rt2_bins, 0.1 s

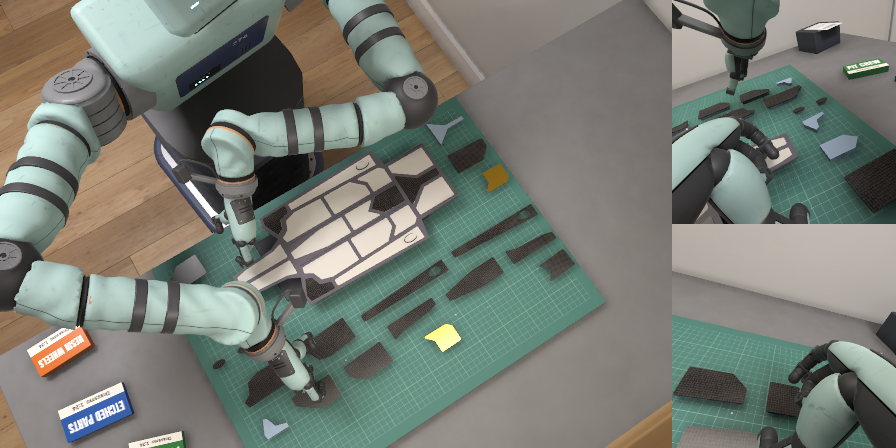R 657 -194 69, 19 45 -87, 90 -43 -3, 32, tips 13 9 91, 13 70 92, 5 37 62. L 406 -193 69, -6 -48 -87, -100 9 2, 32, tips 12 -9 91, 13 -70 91, 5 -37 62. Base. Camera 698 -192 1016, -21 17 -96, 63 77 0

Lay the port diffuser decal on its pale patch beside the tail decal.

0 135 121 125 128 127 144 156 128 128 128 128 128 128 128 128 128 123 110 125 128 127 129 154 128 128 128 128 128 128 128 128 128 128 128 128
